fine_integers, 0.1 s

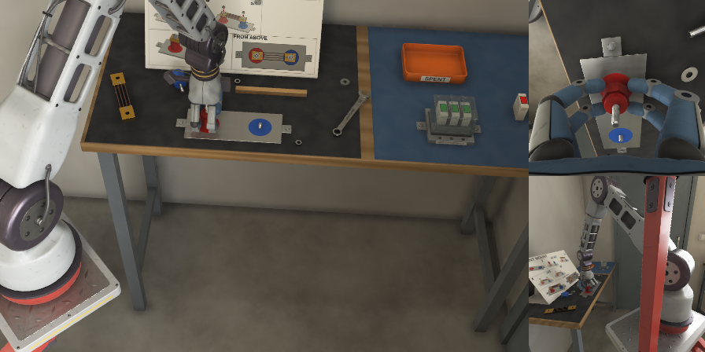R 759 147 869, 0 0 -100, 72 70 0, 27, tips 19 -22 131, 18 22 131, -18 22 131, -18 -22 131. Base. Camera 115 -784 2095, 41 46 -78, 77 -63 3
75891,14746,86936,12174,28916,38,2727,1895,-2166,13078,1842,2161,13064,-1843,2163,13076,-1842,-2195,13077,0,0,0

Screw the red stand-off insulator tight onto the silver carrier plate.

75782,14713,86919,5163,31011,-49,2691,1894,-2161,13086,1842,2188,13076,-1842,2152,13084,-1842,-2193,13067,-2,-1,2
